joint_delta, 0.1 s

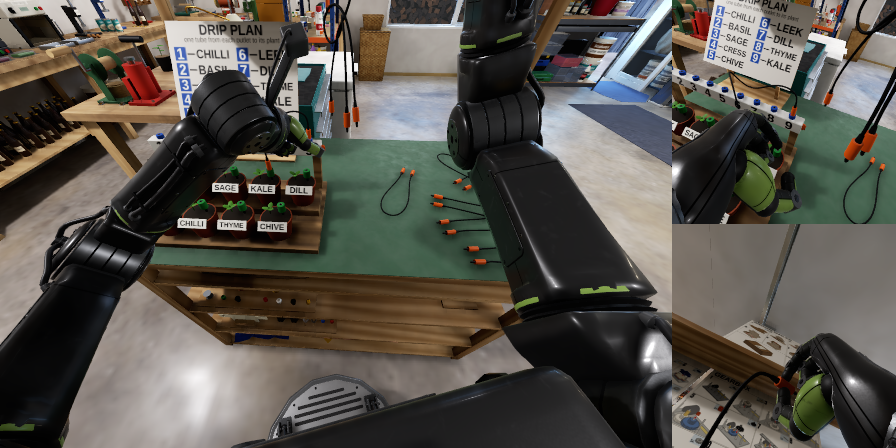R joints 99 12 -19 75 2 -45 21, 610 -196 732, 100 0 0, 0 0 100, 1, tips 16 34 106, 19 56 109, 7 45 63, -10 43 56, -22 42 51. L joints 76 12 -52 110 34 -98 110, 519 -57 264, 29 -64 -71, -91 -41 0, 19, tips 16 -23 106, 17 -71 108, 7 -43 74, -10 -41 66, -21 -39 59. Torso joints 375. Base. Camera 101 -17 492, 65 -14 -74, -21 -98 0

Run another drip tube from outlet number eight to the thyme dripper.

R500500500500500500500499t504514494i504484487m500500500r500500500l500500500 L500500500500500500500501t500500500i500500500m500500500r500500499l500500500 B500500500
